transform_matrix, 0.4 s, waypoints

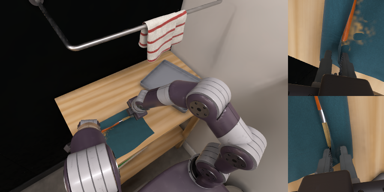R 457 -117 35, 36 -1 -93, 93 -3 36, 18. L 462 109 34, 37 -2 -93, -93 3 -37, 18. Base. Camera 92 150 785, 45 -40 -80, -58 -81 8
right matrix: 0.028 0.932 0.362 0.457 1.000 -0.026 -0.010 -0.117 0.000 0.362 -0.932 0.035; gripper: 0.018
left matrix: -0.039 -0.928 0.370 0.462 -0.999 0.035 -0.017 0.109 0.003 -0.370 -0.929 0.034; gripper: 0.018
base: 0.000 0.000 0.000

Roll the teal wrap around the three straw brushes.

right matrix: 0.028 0.964 0.265 0.405 1.000 -0.028 -0.003 -0.116 0.004 0.265 -0.964 0.036; gripper: 0.022
left matrix: -0.037 -0.961 0.273 0.411 -0.999 0.033 -0.019 0.111 0.009 -0.273 -0.962 0.037; gripper: 0.021
